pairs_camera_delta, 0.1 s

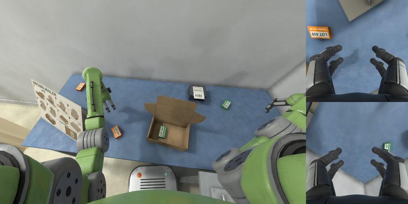R 639 66 588, 0 55 84, -63 -65 43, 73, tips 18 -45 147, 18 44 146, -18 45 147, -18 -45 146. L -291 16 766, 0 57 82, -54 -69 48, 73, tips 18 44 147, 18 -44 147, -18 -45 147, -18 45 147. Base. Head -2 56. Camera 765, 0 -56 -83

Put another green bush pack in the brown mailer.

R: position x=+0 y=+0 z=+0 grip=+1 thumb thumb_x=+0 thumb_y=+0 thumb_z=+0 index index_x=+0 index_y=+0 index_z=+0 middle middle_x=+0 middle_y=+1 middle_z=+0 ring ring_x=+0 ring_y=+0 ring_z=+0 | L: position x=-46 y=-30 z=+19 rotation rx=+0.7 ry=+3.2 rz=+4.8 grip=+1 thumb thumb_x=+0 thumb_y=+0 thumb_z=+0 index index_x=+0 index_y=+0 index_z=+0 ring ring_x=+0 ring_y=+1 ring_z=+0
